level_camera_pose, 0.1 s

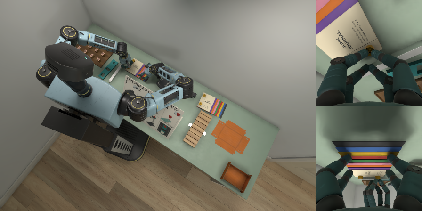R -125 1219 648, -48 82 32, -54 0 -84, 69, tips 18 -43 131, 19 43 130, -19 44 131, -19 -44 131. L -262 1209 708, -3 100 7, -90 0 -44, 4, tips 18 11 129, 19 -9 129, -19 -5 131, -19 4 131. Base. Camera 2009, -2 95 30, 100 2 0
R469805412452582532446500416069t500500500i500500500m500500500r500500500 L435802427497600507410500456004t500500500i500500500m500500500r500500500 B500500500

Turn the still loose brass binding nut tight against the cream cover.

R469806412451582531446500416073t501498500i500502500 L436803427498600508400499490000t501476485i500536472m500541463r500459462
